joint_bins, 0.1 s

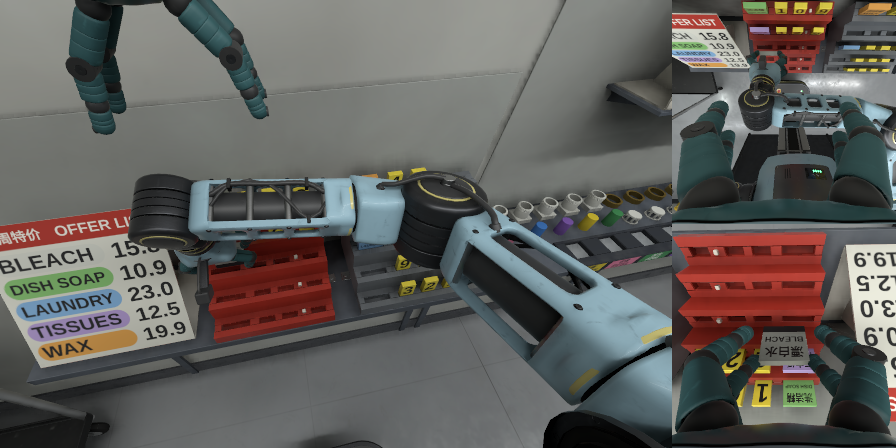R joints 79 -6 -84 81 55 -94 -6, 471 121 1011, 39 -1 -92, 0 100 -1, 63, tips 18 -39 131, 19 39 131, -19 35 131, -19 -35 131. L joints 153 15 -123 78 -30 98 -42, 418 70 1319, 0 0 -100, 0 -100 0, 112, tips 19 66 131, 19 -66 131, -19 -66 131, -19 66 131. Torso joints 753. Base. Head -11 49. Camera 131 -14 1451, 65 -13 -75, -20 -98 0

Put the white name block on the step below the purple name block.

125 125 126 119 126 134 125 142 128 128 128 128 128 128 128 128 128 128 128 128 128 128 128 128 128 128 128 255 128 128 128 128 128 128 128 128 128 128 128 128 128 128 128 128 128 128
